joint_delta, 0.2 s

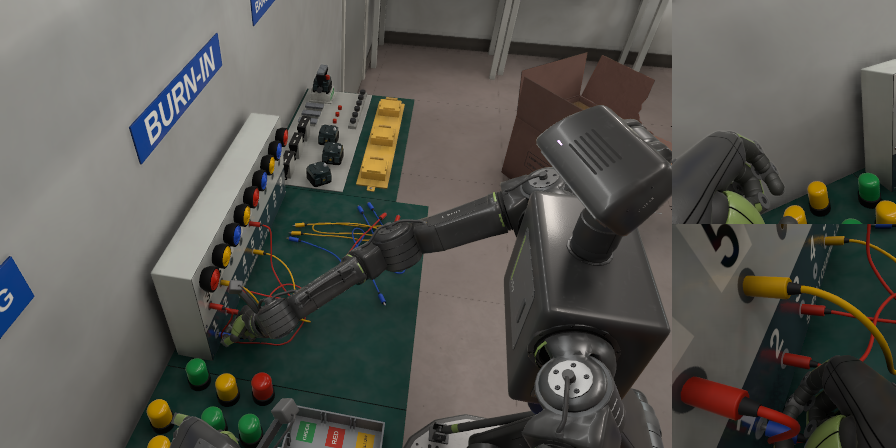R joints 63 -7 -74 43 17 -75 163, 682 2 38, 67 32 -67, 9 -93 -36, 0, tips 16 35 106, 18 56 109, 6 45 63, -10 43 55, -22 42 51. L joints 60 72 -56 98 95 -36 17, 563 303 238, 23 -51 -83, -95 8 -31, 10, tips 18 -30 106, 18 -65 108, 6 -44 74, -10 -40 67, -21 -39 59. Torso joints 404. Base. Camera 294 647 1030, 15 -73 -67, -98 -20 1

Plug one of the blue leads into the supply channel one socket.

R505493501491500504497499t504519489i505481486m500500501r499500501l500500500 L500500500499501500499501t500500500i500500500m500500500r500500500l500499500
